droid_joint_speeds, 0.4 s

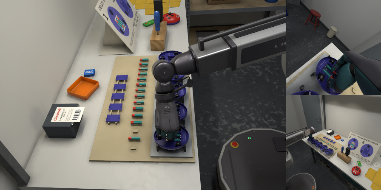R joints -16 82 85 31 -79 -86, 562 241 54, 1 -12 -99, -12 99 -12, 9, tips 14 28 122, 15 66 123, 7 36 87, -9 32 78, -18 32 70. Torso joints 690. Base. Camera 546 790 778, 13 -71 -69, -99 -8 -10

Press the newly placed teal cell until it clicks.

[0.00, 0.08, -0.004, -0.01, -0.07, 0.04, 0.86, 0.002, -0.005, 0.000, 0.000, 0.007, -0.001, 0.000, 0.000, 0.000, 0.000, 0.000, 0.000, 0.000, 0.000, 0.000, 0.000, 0.000, 0.000, 0.000]
